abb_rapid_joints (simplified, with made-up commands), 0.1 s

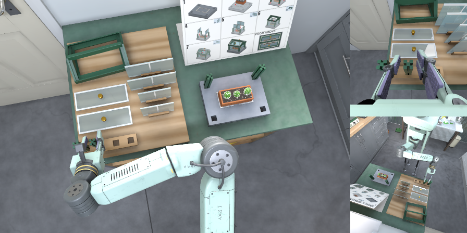R joints 12 110 -82 119 -114 96 100, 658 340 137, 71 8 -70, 11 -99 -1, 38. Torso joints 589. Base. Camera 519 84 1035, 22 -2 -98, -8 -100 1
MoveAbsJ [11.6,109.7,-82.0,118.6,-113.8,96.0,100.1], v10, fine, tool0;
g_MoveTo 38.0;
Set_torso [589.0];
Set_base [0.0,0.0,0.0];

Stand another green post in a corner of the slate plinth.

MoveAbsJ [11.4,108.2,-84.7,119.5,-116.1,95.0,101.7], v150, fine, tool0;
